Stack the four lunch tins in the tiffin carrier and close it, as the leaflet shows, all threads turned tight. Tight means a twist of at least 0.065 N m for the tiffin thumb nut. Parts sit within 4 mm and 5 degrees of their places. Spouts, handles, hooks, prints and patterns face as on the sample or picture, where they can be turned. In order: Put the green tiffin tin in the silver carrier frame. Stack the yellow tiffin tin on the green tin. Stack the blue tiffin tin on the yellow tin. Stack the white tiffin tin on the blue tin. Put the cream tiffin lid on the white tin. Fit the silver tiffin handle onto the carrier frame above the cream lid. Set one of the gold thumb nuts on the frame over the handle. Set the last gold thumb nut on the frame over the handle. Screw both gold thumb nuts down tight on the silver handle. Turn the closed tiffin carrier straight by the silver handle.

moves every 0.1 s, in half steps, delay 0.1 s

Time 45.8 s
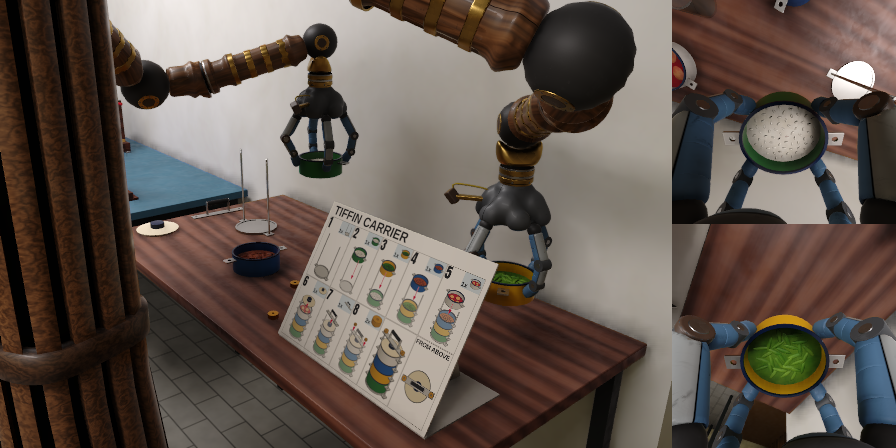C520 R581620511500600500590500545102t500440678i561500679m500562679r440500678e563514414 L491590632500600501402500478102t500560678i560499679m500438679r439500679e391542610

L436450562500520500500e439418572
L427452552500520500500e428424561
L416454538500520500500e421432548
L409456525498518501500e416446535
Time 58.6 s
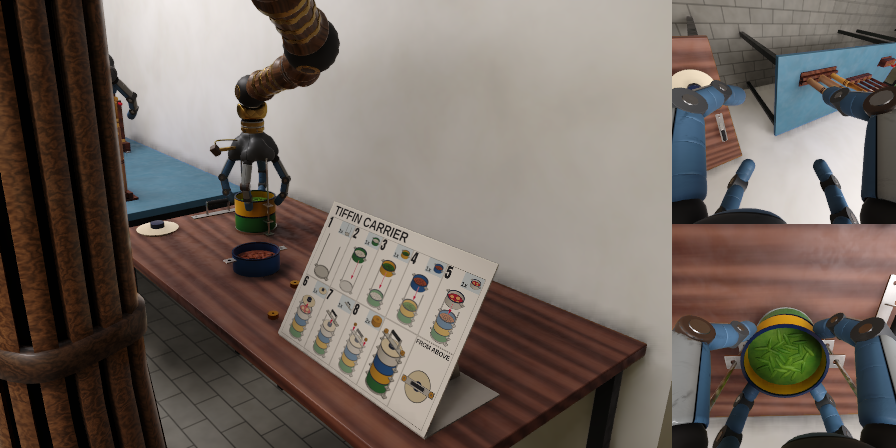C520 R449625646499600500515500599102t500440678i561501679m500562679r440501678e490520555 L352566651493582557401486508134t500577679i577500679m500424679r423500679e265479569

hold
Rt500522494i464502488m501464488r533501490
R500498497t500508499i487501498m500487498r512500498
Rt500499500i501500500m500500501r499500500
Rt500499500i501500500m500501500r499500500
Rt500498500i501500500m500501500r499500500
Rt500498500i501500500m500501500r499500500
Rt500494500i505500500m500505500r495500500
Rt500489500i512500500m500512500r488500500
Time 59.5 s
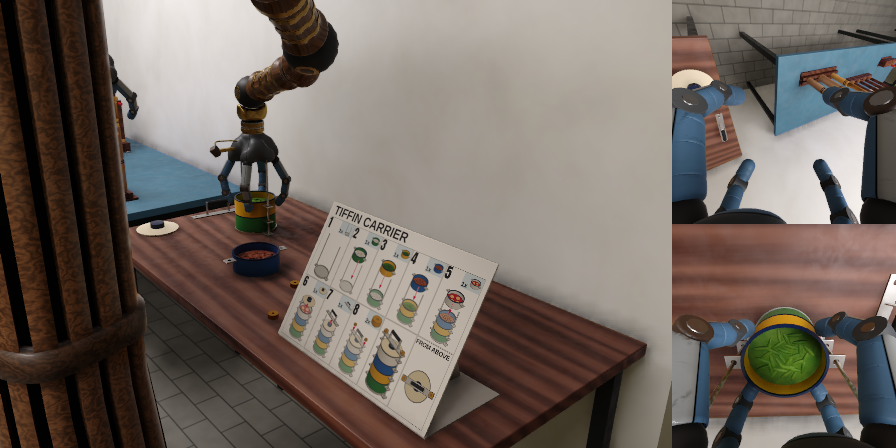C520 R449625646499600500515500599108t500437679i564501679m500565679r437501679e490520555 L352566651493582557401486508134t500577679i577500679m500424679r423500679e265479570

Rt500488500i513499500m500513500r486499500
Ri508499500m500508500r491499500
Rm500502500
hold
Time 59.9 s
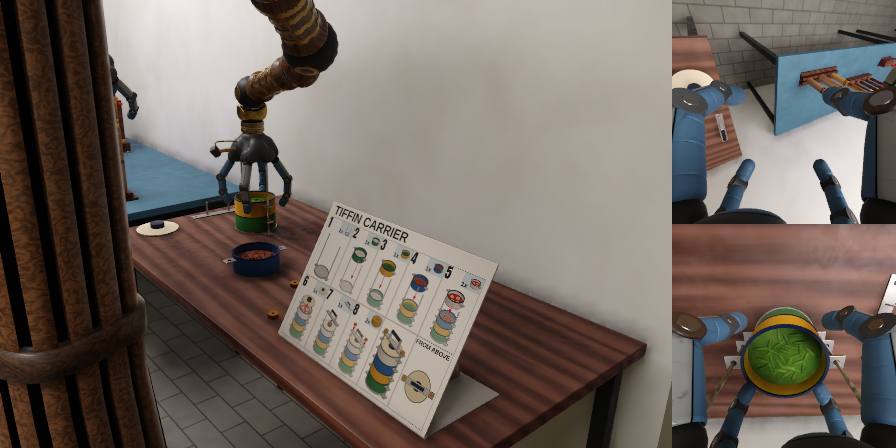C520 R449625646499600500515500599132t500425679i576500679m500577679r424500679e490520555 L352566651493582557401486508134t500577679i577500679m500424679r423500679e265479570

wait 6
R500496497
R500486497
R499472496
R502450496
R502430496e523468508 L504498495
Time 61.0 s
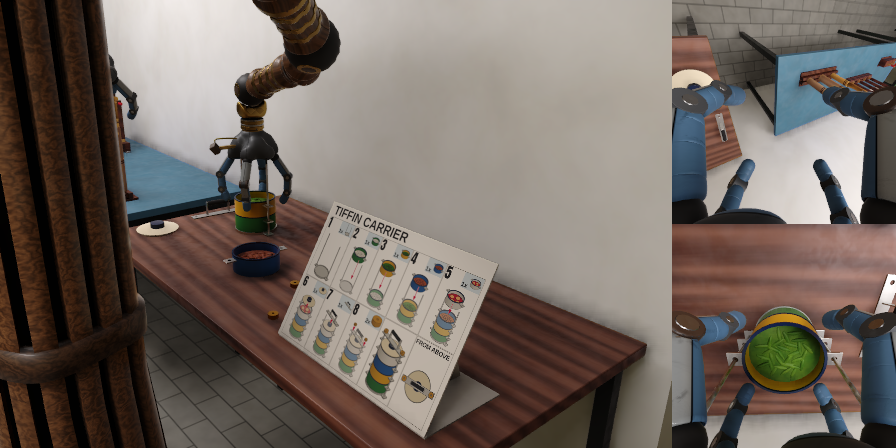C520 R449622646499600500515500599133t500424679i576500679m500577679r424500679e492519555 L352566651493582557401486508134t500577679i577500679m500424679r423500679e265479570

R500412497e527458510 L511502492499496498500e511486524
R500402497e526454511 L522506483498492497500e518472541
R500396497e523452511 L540512473494486492500e528474559
R502398493500500500500e525454507 L553520461493482488500e531504559
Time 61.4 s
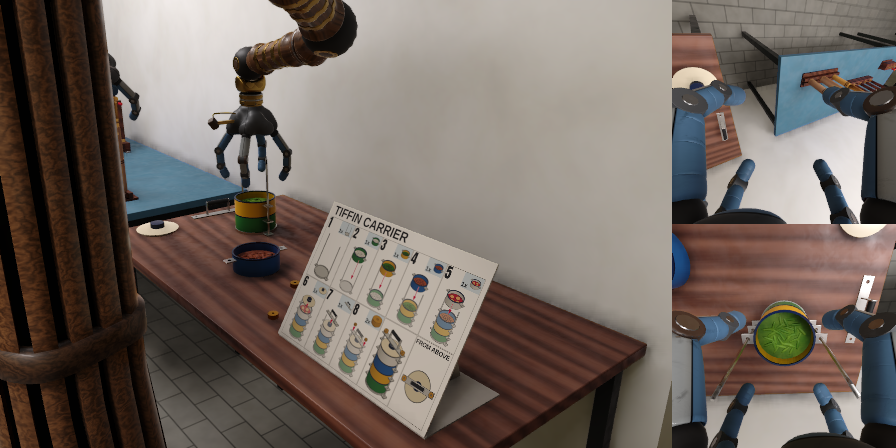C520 R449602646500600501515499599133t500424679i576500679m500577679r424500679e502508557 L355567649493583556401488504134t500577679i577500679m500424679r423500679e268475577

R515416479507502500500e553470488 L564526452491478484500e533546551
R527440460516502498500e583484468 L573528448490474483500e536574548
R542472442523502498500e600500451 L575528447488474484500
R550498433526504498500e604516435 L573528448489474486500
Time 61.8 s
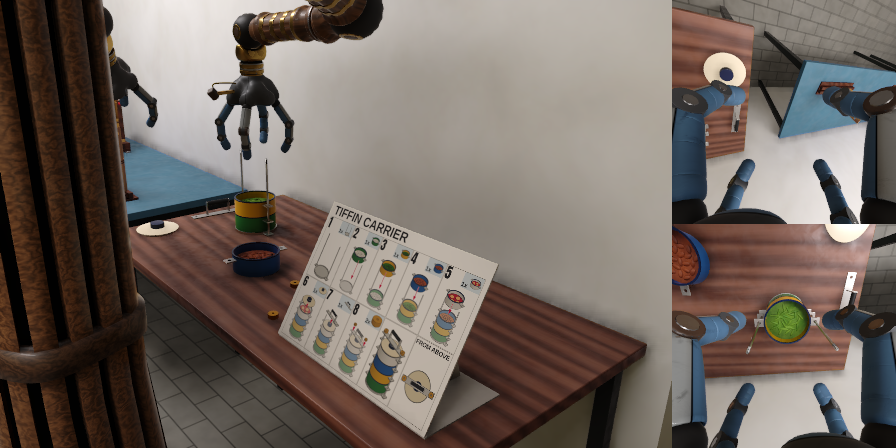C520 R453586641501599510516490598133t500424679i576500679m500577679r424500679e520503550 L370573639494587549401501487134t500577679i577500679m500424679r423500679e276488587

R552514426529504499500e600528423 L573530448489474486500
R553518423532504499500e596534411 L577532446490472483500
R555520419534504499500e589536404 L578532444489470481500
R558520417534506499500e583540394 L580532443486472481500
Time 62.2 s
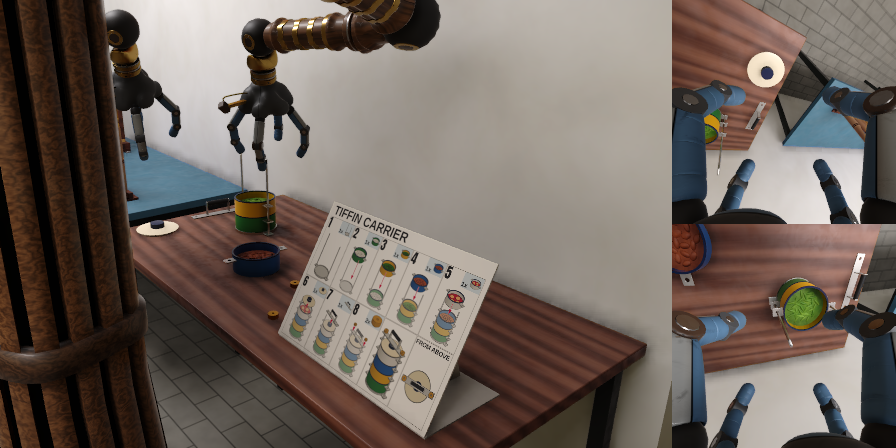C520 R463588628503595530518470594133t500424679i576500679m500577679r424500679e537508536 L384580629495591541406509469134t500577679i577500679m500424679r423500679e284503593

R561520418533506498500e572542389 L580532443486472481500
R565520420530504497500e563542384 L578532444486472481500
R566522421525504497500e553538383 L577532446486472481500
R567522423519506496500e543532386 L577530446484472482500
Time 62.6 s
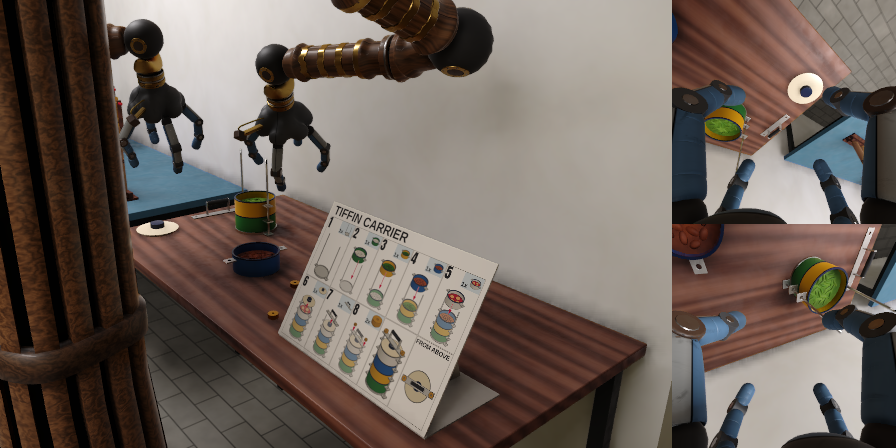C520 R479593609506583555521445581133t500424679i576500679m500577679r424500679e557519504 L404588615502596529419519445134t500577679i577500679m500424679r423500679e300529594

R570524426514508495500e535520397 L577532446485470484500
R574524432508508494500e531508407 L578532444485470486500
R578526437501508494500e529492421 L582534442484468489500e584578490
R583526444490510497500e529476439 L583534441485468494500e588550512
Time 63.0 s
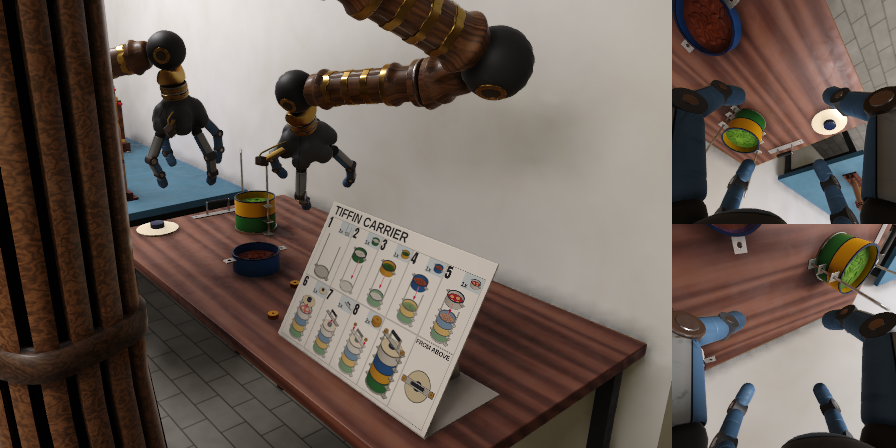C520 R492597595511577563523437574133t500424679i576500679m500577679r424500679e563522487 L419595604507598520434520427134t500577679i577500679m500424679r423500679e311543591

R587524453483510500500e529458456 L583534444485468496500e593526531
R591522462474508505500e531440475 L581534445484468499500e596508546
R587520470469506508500e529430496 L580534443487468502500e601494555
R579516482466506511500e524426515 L581532445488468504500e604498543
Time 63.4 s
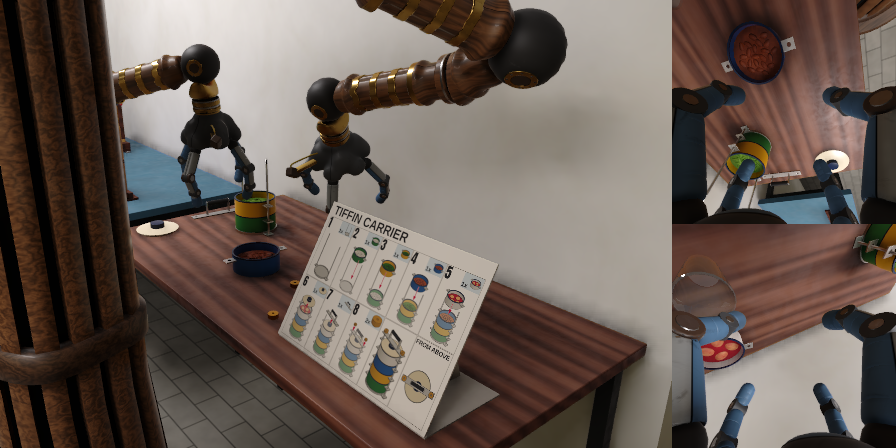C520 R512603585515584552528446579133t500424679i576500679m500577679r424500679e570514475 L437603591505599510455511411134t500577679i577500679m500424679r423500679e332551597

R572514486466506511500e516430528 L575532450488470504500e597500527
R567512490466504511500 L564532455490474503500e580510508
R564512492467504512500 L545530467493482500500e553520491
R564512492467504512500 L523528481494490499500e525518487
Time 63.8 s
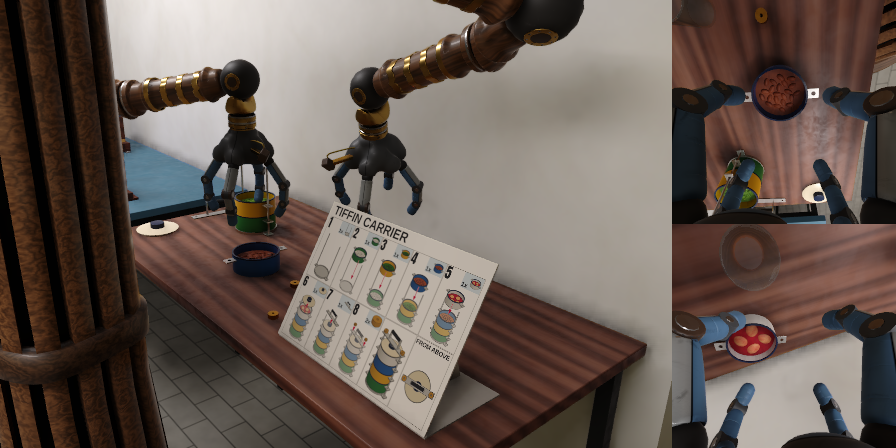C520 R530608580508596526535473589133t500424679i576500679m500577679r424500679e574497481 L455611579499600501479501402134t500577679i577500679m500424679r423500679e356553602

R560512493467504509500 L506518495499496498500
R551516495472504509500 L500506500
R536520495479502505500
R519522496488502504500
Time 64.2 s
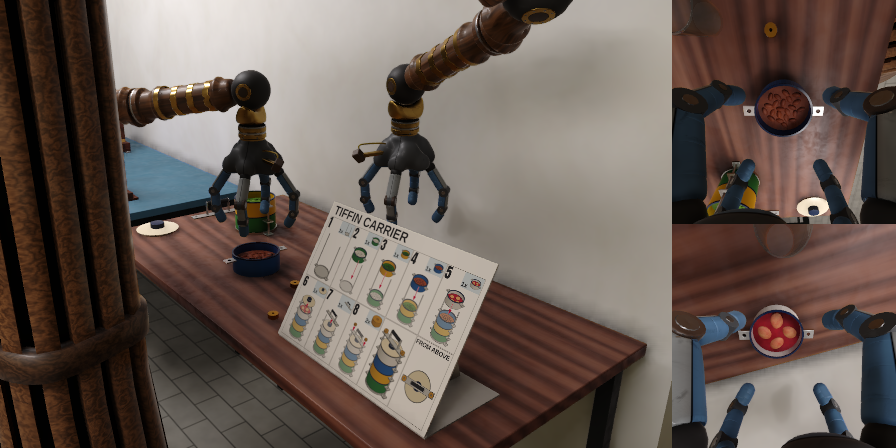C520 R542612578501600504539496592133t500424679i576500679m500577679r424500679e572495487 L457615578499600500482500402134t500577679i577500679m500424679r423500679e357554601

R508518497
R500508497499500498500
hold
L497500500
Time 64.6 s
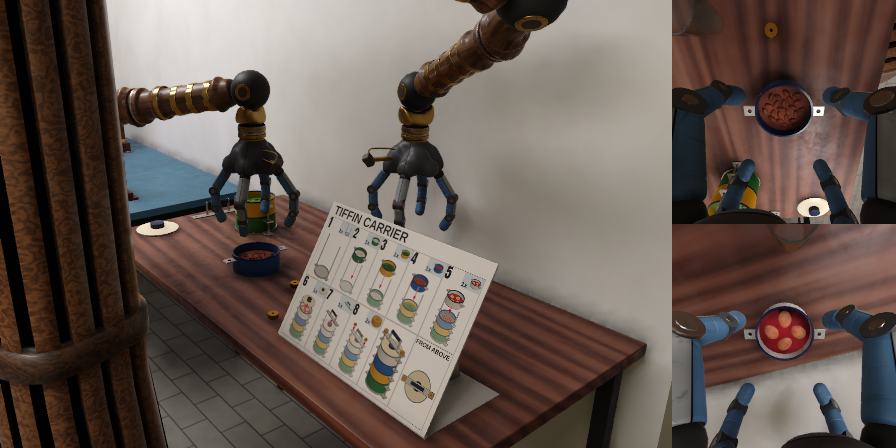C520 R544615578500600500540500592133t500424679i576500679m500577679r424500679e572496489 L457614578499600500482500402134t500577679i577500679m500424679r423500679e357554601

hold
hold
hold
R496498501 L496500501
hold
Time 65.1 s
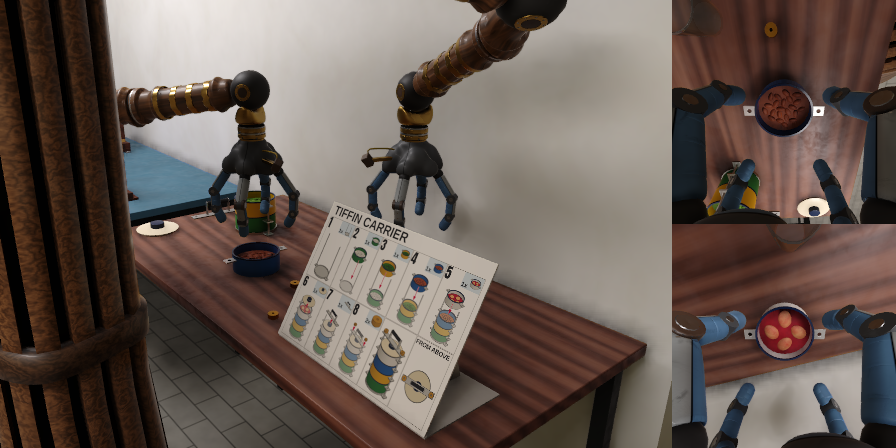C520 R544615578500600500540500592133t500424679i576500679m500577679r424500679e572496489 L457615578499600500482500402134t500577679i577500679m500424679r423500679e356554601

hold
hold
R497508500 L499508498
R497520500 L498520497
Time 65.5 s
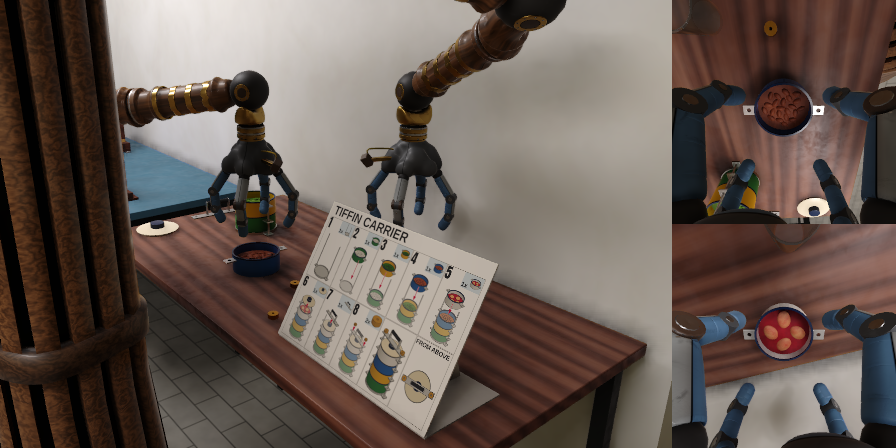C520 R544616578500600500540500592133t500424679i576500679m500577679r424500679e571497489 L457615578499600500482500402134t500577679i577500679m500424679r423500679e356554601

R497534500e491520512 L498534497
R499546498e488528514 L499546498
R499556498e485538514 L499556498
R497558500e484542515 L499558498
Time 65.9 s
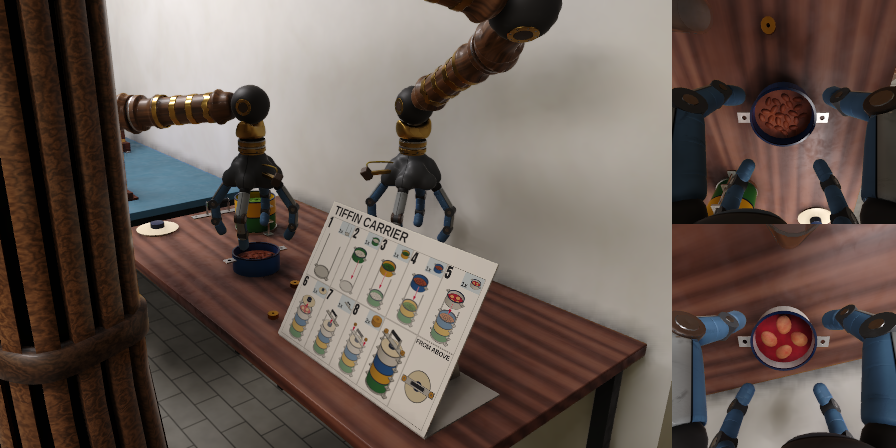C520 R544626578500600500540500592133t500424679i576500679m500577679r424500679e569503491 L457625578499600500482500402134t500577679i577500679m500424679r423500679e355556599

R497548500e485534514 L499550498
R499538498 L497538500
R499526498 L497526500
R498518497 L497520500
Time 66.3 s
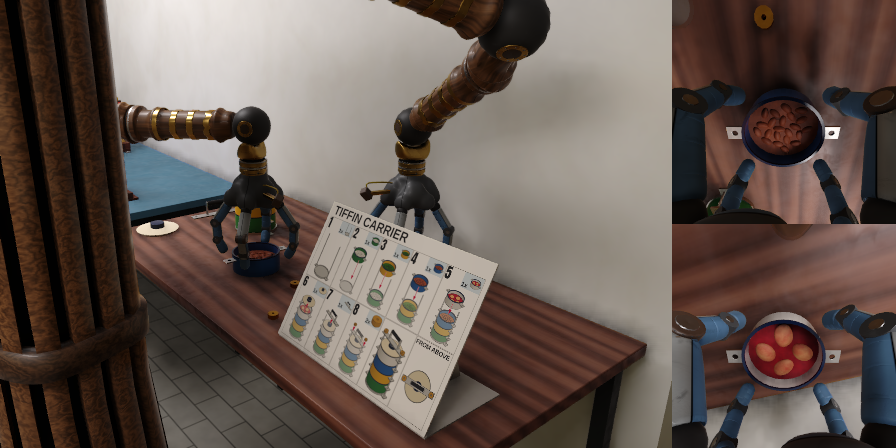C520 R544635578500600500540500592133t500424679i576500679m500577679r424500679e567508492 L457634578499600500482500402134t500577679i577500679m500424679r423500679e355558597

R499508498 L499510498
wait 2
Rt500503500i497500500m500498500r503500500 Lt500497500i497500500m500502500r503500500
Rt500508500i492500500m500492500r509500500 Lt500491500i491500500m500508500r508500500
Rt500512500i488500500m500489500r512500500 Lt500488500i488500500m500512500r512500500
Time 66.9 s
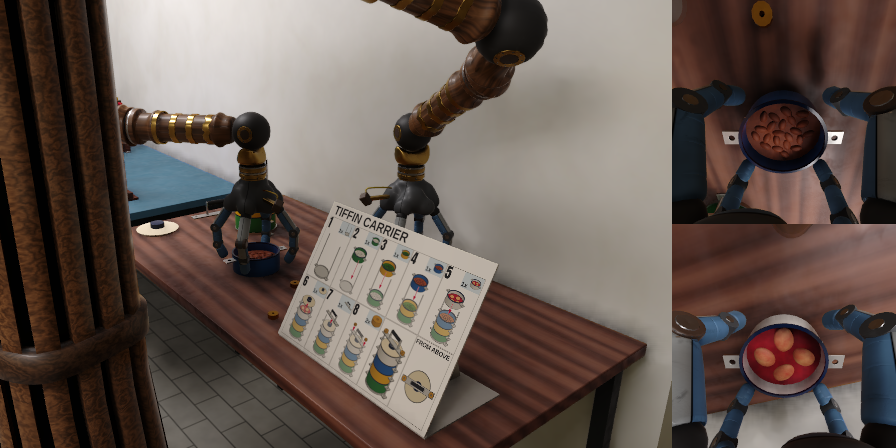C520 R544636578500600500540500592131t500425679i575500679m500576679r425500679e567509492 L457636578499600500482500402132t500575679i576500679m500425679r425500679e355559596

Rt500512500i488500500m500488500r512500500 Lt500488500i488500500m500512500r512500500
Rt500512500i488500500m500488500r512500500 Lt500488500i488500500m500512500r512500500
Rt500512500i488500500m500488500r512500500 Lt500488500i488500500m500512500r512500500
Rt500501500i499500500m500498500r501500500 Lt500499500i499500500m500501500r502500500
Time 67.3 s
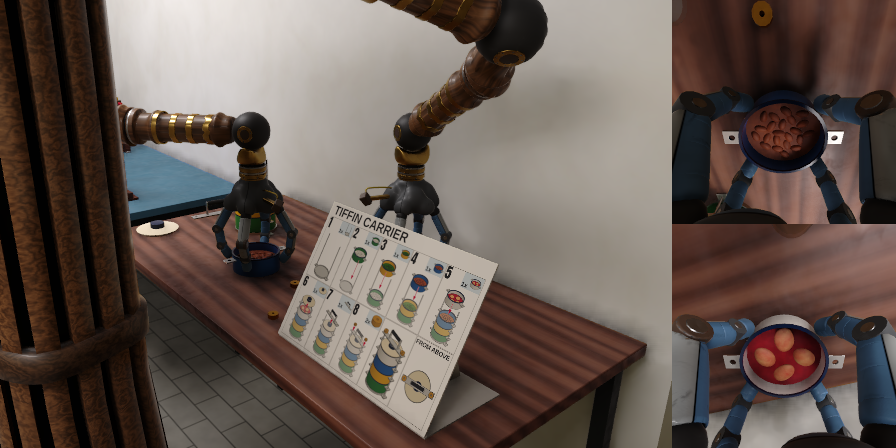C520 R544636578500600500540500592106t500438679i563500679m500564679r437500679e567509492 L457636578499600500482500402107t500562679i564500679m500436679r437500679e355559596

Rt500511497i482500496m500482496r517500496 Lt500489498i483500497m501518496r516500497
Rt500523493i465500489m500464489r534500489 Lt500477493i466500490m501535489r533500490
Rt500532489i454500483m500453483r546500483 Lt500467489i454500483m501547482r545500483
Rm500454483 Lt500468489
